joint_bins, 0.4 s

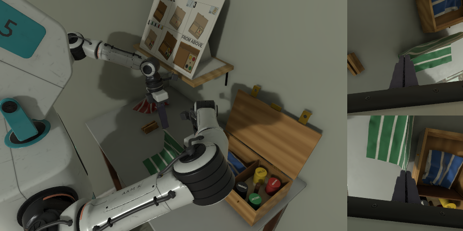R joints 118 26 -126 90 -63 70 -39, 498 -152 136, 0 0 -100, 100 0 0, 2. L joints 116 29 -120 89 123 -64 38, 504 99 158, 1 -24 -97, -17 -96 24, 1. Torso joints 321. Base. Camera 143 -538 818, 41 65 -64, 82 -58 -5

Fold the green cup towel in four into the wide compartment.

126 127 128 125 128 128 127 0 126 127 128 125 128 128 127 0 128 128 128 128
